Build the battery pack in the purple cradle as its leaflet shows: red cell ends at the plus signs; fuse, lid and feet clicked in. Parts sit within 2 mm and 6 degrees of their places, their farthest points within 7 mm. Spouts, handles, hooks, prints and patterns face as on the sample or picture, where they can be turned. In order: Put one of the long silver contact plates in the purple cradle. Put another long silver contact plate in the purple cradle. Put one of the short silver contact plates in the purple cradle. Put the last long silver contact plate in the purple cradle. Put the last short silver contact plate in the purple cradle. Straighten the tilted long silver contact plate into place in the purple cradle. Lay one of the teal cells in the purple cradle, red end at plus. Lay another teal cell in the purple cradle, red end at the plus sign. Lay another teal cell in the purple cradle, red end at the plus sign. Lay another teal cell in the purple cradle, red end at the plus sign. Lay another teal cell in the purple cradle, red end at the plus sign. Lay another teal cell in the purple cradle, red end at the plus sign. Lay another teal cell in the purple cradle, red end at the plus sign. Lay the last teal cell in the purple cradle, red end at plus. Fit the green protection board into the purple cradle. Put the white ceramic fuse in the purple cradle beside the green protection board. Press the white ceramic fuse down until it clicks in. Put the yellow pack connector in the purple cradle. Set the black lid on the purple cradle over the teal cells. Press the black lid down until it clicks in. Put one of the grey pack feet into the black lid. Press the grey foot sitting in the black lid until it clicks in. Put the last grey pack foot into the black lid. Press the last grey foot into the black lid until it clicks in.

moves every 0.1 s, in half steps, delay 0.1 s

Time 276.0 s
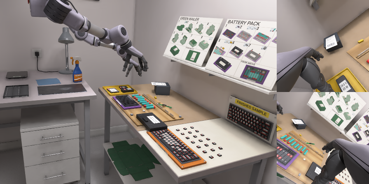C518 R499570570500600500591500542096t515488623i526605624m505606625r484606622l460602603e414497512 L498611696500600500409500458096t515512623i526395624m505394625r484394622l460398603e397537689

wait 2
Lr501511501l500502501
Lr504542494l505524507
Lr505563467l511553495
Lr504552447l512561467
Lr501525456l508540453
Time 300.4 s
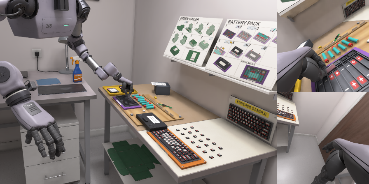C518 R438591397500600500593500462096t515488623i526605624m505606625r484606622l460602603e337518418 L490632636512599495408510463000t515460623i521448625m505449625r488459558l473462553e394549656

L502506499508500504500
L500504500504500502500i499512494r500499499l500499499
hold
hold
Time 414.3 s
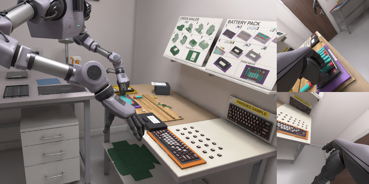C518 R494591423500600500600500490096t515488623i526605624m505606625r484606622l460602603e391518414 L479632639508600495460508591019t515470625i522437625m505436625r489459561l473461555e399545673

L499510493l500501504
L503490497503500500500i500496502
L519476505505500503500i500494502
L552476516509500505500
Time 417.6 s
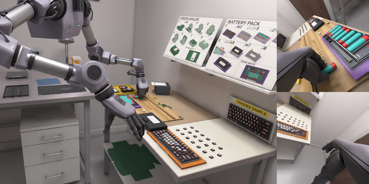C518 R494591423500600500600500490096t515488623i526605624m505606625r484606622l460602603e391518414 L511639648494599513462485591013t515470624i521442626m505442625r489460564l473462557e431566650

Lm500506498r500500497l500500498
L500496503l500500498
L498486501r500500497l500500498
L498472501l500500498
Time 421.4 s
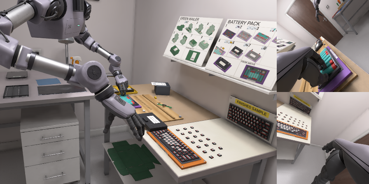C518 R494591423500600500600500490096t515488623i526605624m505606625r484606622l460602603e391518414 L480633640528594482467527591017t514471623i522441625m505437625r488457556l472460551e400540677

Lt501508501m500501500
L496498501504498505500i501494502
L494490502510496515500t501509502
L489484509514496523500t500504501i500495501
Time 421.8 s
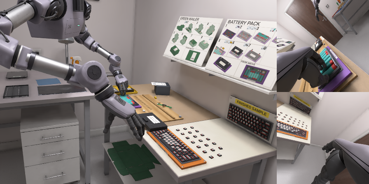C518 R493591423500600500600500490096t515488623i526605624m505606625r484606622l460602603e391518414 L479632641523596486465522591026t515478624i522436627m505438625r488457556l472460551e400539678

L488484520517496527500t500497500i500499499m500498500r500501502l500501502
L487496522515496524500t500493500r500501505l501502505
L494514508509496514500t500493500i500501499r500501505l501503506
L498522494502498506500t500495500r500501505l500502505
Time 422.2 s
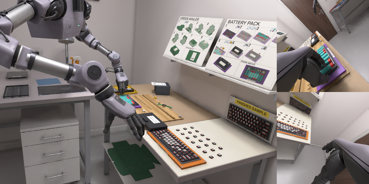C518 R494591423500600500600500491096t515488623i526605624m505606625r484606622l460602603e391518414 L476631644508600495460507591023t515473625i522435626m505436625r488459560l473462555e400538678

L501518489t500497500r500501505l500500504
L499510493501500502500r500501505
L499498496
L497488497i500495502
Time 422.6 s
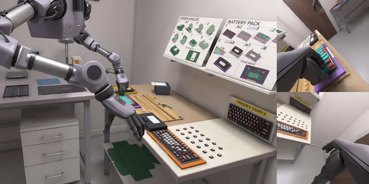C518 R494591423500600500600500490096t515488623i526605624m505606625r484606622l460602603e391518414 L477632643507600496459507591019t515471625i522438625m505437625r489460565l473462559e399540676

L499480498
L501482502i500499500
L500490500i500501500
hold
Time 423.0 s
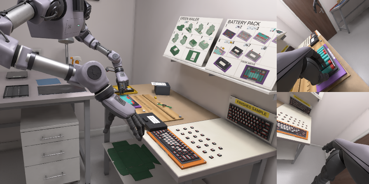C518 R494591423500600500600500490096t515488623i526605624m505606625r484606622l460602603e391518414 L477629643507600496459507591020t515471625i522435626m505436625r489460566l473462559e400536679

Li500501500
hold
Lt500501500i500498500
Lt499510501i501488502m500508494
Lt499524502i502473502m500518477
Lt500535499i503465499m500518462l500500501
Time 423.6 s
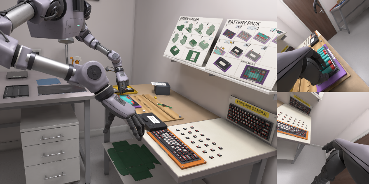C518 R494591423500600500600500490096t515488623i526605624m505606625r484606622l460602603e391518414 L476629642507600496460507591025t515475625i523429627m505441622r489460566l473462559e400536679

Lt501533497i503471497m500510460
hold
Lm500500488
Lm500501494
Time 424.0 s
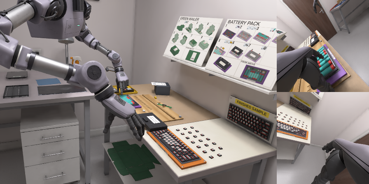C518 R494591423500600500600500490096t515488623i526605624m505606625r484606622l460602603e391518414 L476629642507600496460507591071t515511623i526395625m505455579r489460566l473462560e400536679

hold
L519502495500494500500t500497501i500503501
L551502486501484502500t499493501i499507501
L582502476501476502500t500490501i499510501
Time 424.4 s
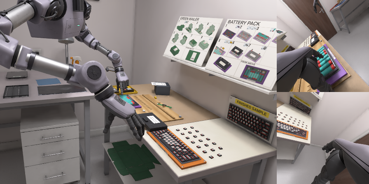C518 R493591423500600500600500490096t515488623i526605624m505606625r484606622l460602603e391518414 L479629642507600496457507590070t515511623i526396625m505456574r489460566l473462560e400541676

L599504469501472502500t500489501i499510500
L607504469501470502500t500490499i499510498
L607504469501468502500t500489493i499510493
L608502470501468502500t500489489i499510489
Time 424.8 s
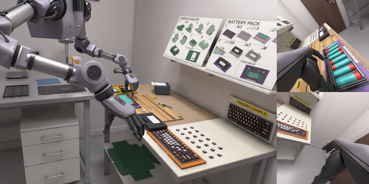C518 R494591423500600500600500490096t515488623i526605624m505606625r484606622l460602603e391518414 L500630636506600498439505579049t515498624i524411625m505456574r489460566l473462560e409561659

L608502470501468502500t500489485i499510486
L608502470501468502500t500490489i499509490
L605504470501468502500t500490494i499509495
L603504471501468502500t500499500i500502499l500500499
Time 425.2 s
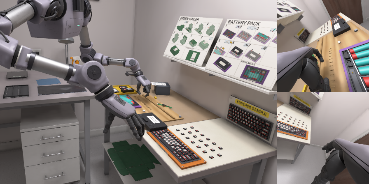C518 R494591423500600500600500490096t515488623i526605624m505606625r484606622l460602603e391518414 L522630630504600499423504563028t516483609i524424610m505456574r489460566l473462560e425572640

L607504469501468502500t500497500i500501500
L607506469501468502500i500501500
L602510472501470502500t500496499i500504499
L583522478501474502500t500499500i500501500l500500501
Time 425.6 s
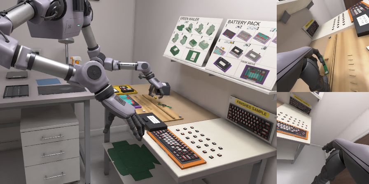C518 R494591423500600500600500490096t515488623i526605624m505606625r484606622l460602603e391518414 L544631623502600499410502544023t516480609i523427610m505456574r489460566l473462559e446572623

L554538486503484500500t500499499i500501499
L525540495502492499500t500497499i500503499m500500498r500500499l500500499
Lt500501500i500501500m500500501r500500501l500501500
L500506503t500499500i500503500m500500499r500500499l500500499
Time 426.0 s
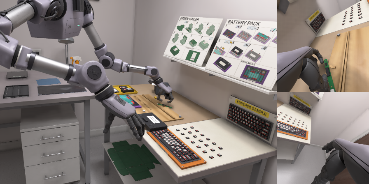C518 R494591423500600500600500490096t515488623i526605624m505606625r484606622l460602603e391518414 L555638620502600499406502534019t516477608i523430609m505456573r489460565l473462559e455569618

Lt500501500i500499501m500500501r500500501l500500501
hold
L498506501t500501500
L497518500i500499500
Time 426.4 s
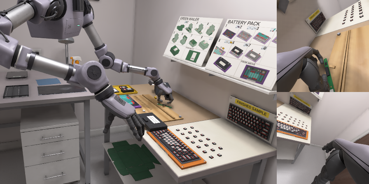C518 R494591423500600500600500490096t515488623i526605624m505606625r484606622l460602603e391518414 L555638620502600500406502534020t516478608i523430610m505456574r489460566l473462560e455569618

L497524497502502499500
L499524498
L500516500
hold
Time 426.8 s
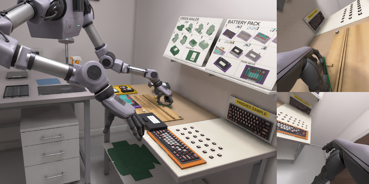C518 R494591423500600500600500490096t515488623i526605624m505606625r484606622l460602603e391518414 L554643620503600500406502535021t516478608i523429609m505456574r489460566l473462560e456569617

hold
hold
Lt500497500i500503500
Lt500495500i500504500
hold
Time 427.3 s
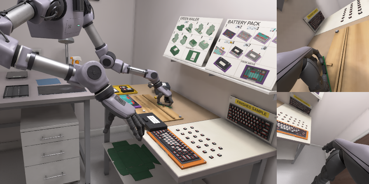C518 R494591423500600500600500490096t515488623i526605624m505606625r484606622l460602603e391518414 L554643620503600500406503535017t516476608i523432609m505456574r489460566l473462560e456569617

Li500504501
Lt500503501i500504501
hold
Lt500501500i500500499
Lt500497499i500502499m500500499r500500498l500500499
Lt500496499m500500497r500500497l500500497
Lt500496499i499504499
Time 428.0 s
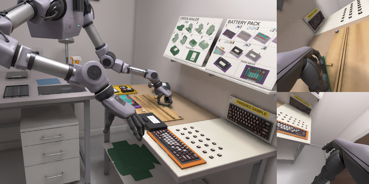C518 R494591423500600500600500490096t515488623i526605624m505606625r484606622l460602603e391518414 L554643620503600500406502535014t516475608i523435609m505456574r489460565l473462559e456569617

Lm500500497r500500497
Lt501497500i500504499m500500497r500500497l500500498
L500498500i500504499m500500497l500500498
L500492500m500500497r500500497l500500498
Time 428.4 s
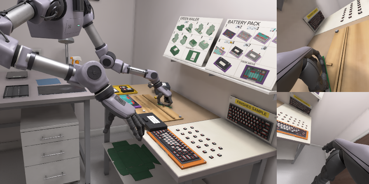C518 R494591423500600500600500490096t515488623i526605624m505606625r484606622l460602603e391518414 L554643620503600500406502535013t516474608i522436609m505456569r489460561l473462556e456569617

L497478500500498500500t500496499i499505499m500500497l500500498
L496460501500494500500
L487450503500484500500t500495498m500500497r500499498l500499498
L472446507500466500500
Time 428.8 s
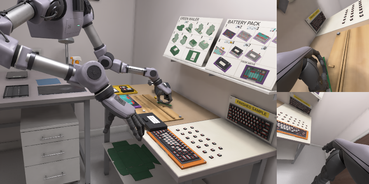C518 R494591423500600500600500490096t515488623i526605624m505606625r484606622l460602603e391518414 L553635621503600501404502529012t515474608i522437610m505456566r489459559l473462554e451571617

L456458510500450500500
L446476511500438500500
L445492512500434500500
L444498510499434498500
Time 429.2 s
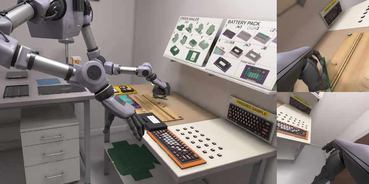C518 R494591423500600500600500491096t515488623i526605624m505606625r484606622l460602603e391518414 L542629623502600501401502488012t515474608i522437610m505456564r488459558l473461553e437576613

L446500511500434500500
L445502512500432500500
L445502512500434500500
L442502512500434500500
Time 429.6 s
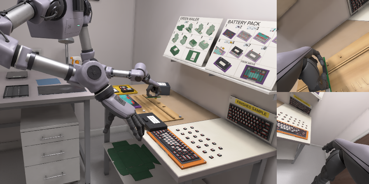C518 R494591423500600500600500490096t515488623i526605624m505606625r484606622l460602603e391518414 L531629625502600501418502443012t515474608i522437610m505456564r488459558l473461553e428578606

L443502513501432502500
L445502512501434502500
L445502512500434500500
L445502512500432500500
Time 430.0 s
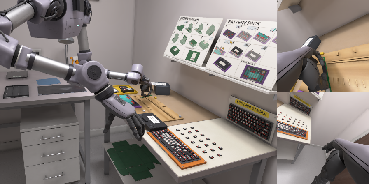C518 R494591423500600500600500490096t515488623i526605624m505606625r484606622l460602603e391518414 L519629628502600502454503411012t515474608i522437610m505456564r488459558l473461553e425579601

L445502512500432503500
L445500512500432503500
L445500512501434502500t501495499i500505497m500499500r500499499l500499499
L445502512501434502500
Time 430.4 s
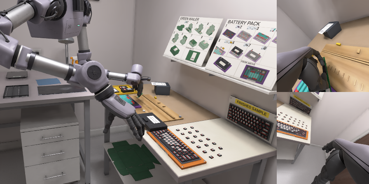C518 R494591423500600500600500490096t515488623i526605624m505606625r484606622l460602603e391518414 L507629631501600502501502400012t515474608i522437610m505456564r488458557l473461553e425578600

L445502512498434501500
L445502512498434501500
L452510511500442503500
L465524508500458503500
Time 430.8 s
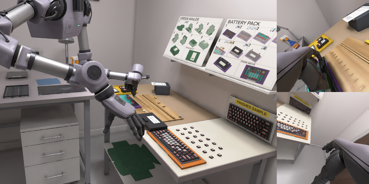C518 R494591423500600500600500490096t515488623i526605624m505606625r484606622l460602603e391518414 L496630633500600502545502411013t515474609i522437610m505455564r488458557l472460552e426578602

L478526505501474502500
L490516501500488500500
hold
L503500500498500501500
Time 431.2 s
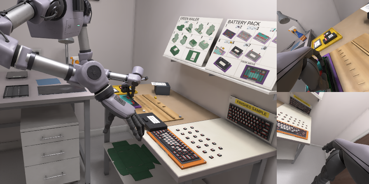C518 R494591423500600500600500490096t515488623i526605624m505606625r484606622l460602603e391518414 L493634634500600502556502417013t515474609i522437610m505455564r488458557l472460552e427578603

hold
L500500500
L498504501
L498512501500502497500
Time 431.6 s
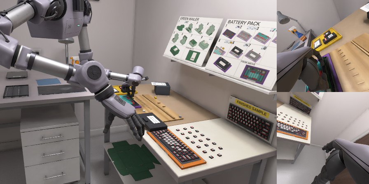C518 R494591423500600500600500490096t515488623i526605624m505606625r484606622l460602603e391518414 L493634634499600502556502417013t515474609i522437610m505455564r488458557l472460552e427578604

L498518501
L498516501
L500510500
hold
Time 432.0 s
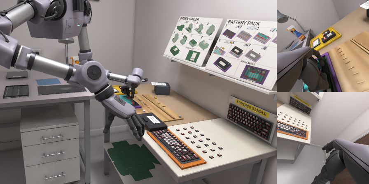C518 R494591423500600500600500490096t515488623i526605624m505606625r484606622l460602603e391518414 L493637634500600502555502417013t515474609i522437610m505455564r488458557l472460552e426578604

hold
Lt501496499i500504499
Lt500499500i500501500
Lt500501500i500499500
hold
Lt500502500i500499500
Lt500502500i500498500
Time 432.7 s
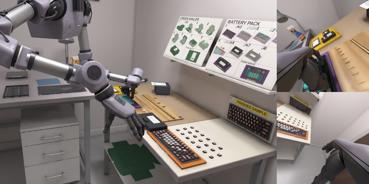C518 R494591423500600500600500490096t515488623i526605624m505606625r484606622l460602603e391518414 L493637634500600502555502417014t515475608i522436609m505455564r488458557l472460552e426578604

Lt500504500i500496500
Li500495500m500500501r500500501l500500501
Lt500501500m500501505r500502505l500501504
Lt500499500m500501507r500501505l500502505
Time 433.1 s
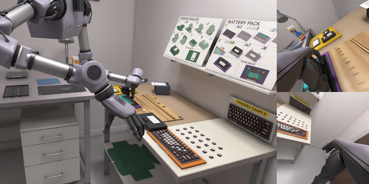C518 R494591423500600500600500490096t515488623i526605624m505606625r484606622l460602603e391518414 L493637634500600502555502417020t515479608i523431610m505456566r488458558l472461553e426578604

Lm500501507r500501506l500502505
Lm500500505r500501505l500501504
L500496500502502499500
L502480496502508499500
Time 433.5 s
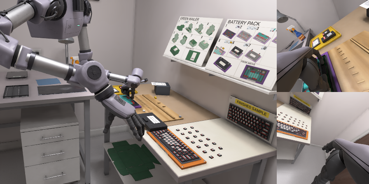C518 R494591423500600500600500490096t515488623i526605624m505606625r484606622l460602603e391518414 L493637634501600503555502416019t515477608i523431610m505457573r489460565l473462559e426578604

L505466488500520497500m500500501r500500501
L514472476501546494500
L519488463501568492500
L521498456501580489500
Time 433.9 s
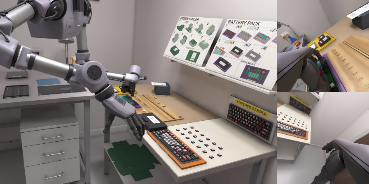C518 R494591423500600500600500490096t515488623i526605624m505606625r484606622l460602603e391518414 L495631630505600502528501404019t515477608i523431610m505457574r489460566l473462559e419579598

L523500455501584489500
L524500457498584488500
L525500455495584488500
L524502457494584489500
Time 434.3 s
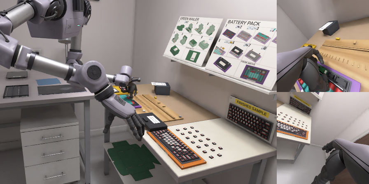C518 R494591423500600500600500490096t515488623i526605624m505606625r484606622l460602603e391518414 L501631620512599496468500405019t515477608i523431610m505457574r489460566l473462559e406577593

L525502458494584489500
L525500458491584489500
L527500457488584492500
L528500459488584495500
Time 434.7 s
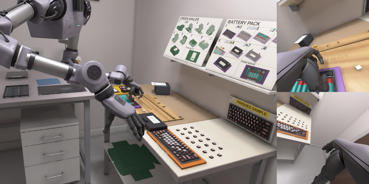C518 R493591423500600500600500490096t515488623i526605624m505606625r484606622l460602603e391518414 L506632611511598483420498441019t515477608i523431610m505457574r489460566l473462559e400577598

L531500459489584496500
L531498459489582496500
L531500456487584500500
L529500457487584503500
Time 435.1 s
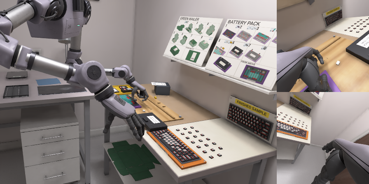C518 R493591423500600500600500490096t515488623i526605624m505606625r484606622l460602603e391518414 L511632601498596473400497497019t515477608i523431610m505457574r489460566l473462559e407579610

L531500456487584503500
L531502456488584505500
L529508457489580506500
L524522467491560505500
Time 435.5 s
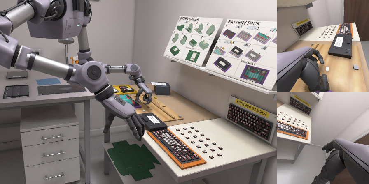C518 R493591423500600500600500490096t515488623i526605624m505606625r484606622l460602603e391518414 L517633592478594473416496555019t515477608i523431610m505457574r489460566l473462559e428578616

L513534481495534504500
L502530490497516503500
hold
hold
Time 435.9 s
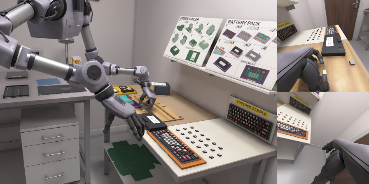C518 R494591423500600500600500490096t515488623i526605624m505606625r484606622l460602603e391518414 L518638589472593475426496567019t515477608i523431610m505457574r489460566l473462559e437576615

hold
L500510500t500498500i500502500
L500520500t500495500i499504500
L502522499t501497499i500502499m500500499r500500499
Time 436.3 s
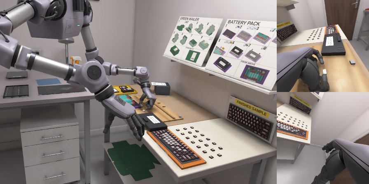C518 R494591423500600500600500490096t515488623i526605624m505606625r484606622l460602603e391518414 L518640590472593475426496567016t515476608i523432610m505457574r489460566l473462559e437576615

L502518499t501500500i500501500m500500501r500500501
L500512500t500498500i500501500m500500501r500500501
Lt500501500i500502500m500500499r500499500
Li500501500m500500499r500500499
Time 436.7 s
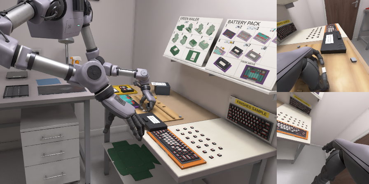C518 R494591423500600500600500490096t515488623i526605624m505606625r484606622l460602603e391518414 L519642589472593475426496567013t516474608i523435609m505456574r489460566l473462559e438576614

Lt500501500
Lt500497499i500502499m500500499r500500499l500500499
Lt500497500i500503500m500500501r500500501l500500501
Lt500495500i500504500r500500501
Li500504501l500500501
